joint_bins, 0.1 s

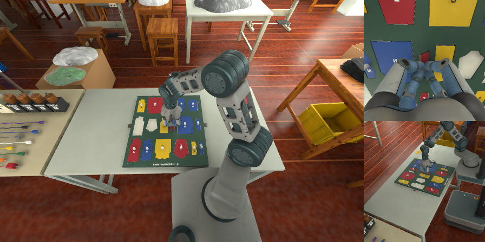R joints 33 -78 30 108 0 42 3, 467 182 31, 1 0 -100, 73 68 1, 5, tips 0 -13 156, 13 0 156, 0 11 157, -11 0 157. Torso joints 578. Base. Head -4 56. Camera 11 158 719, 56 -4 -83, -7 -100 0

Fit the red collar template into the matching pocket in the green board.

128 128 127 128 128 129 128 0 128 121 133 140 128 137 128 140 137 116 128 137 128 128 128 128 128 128
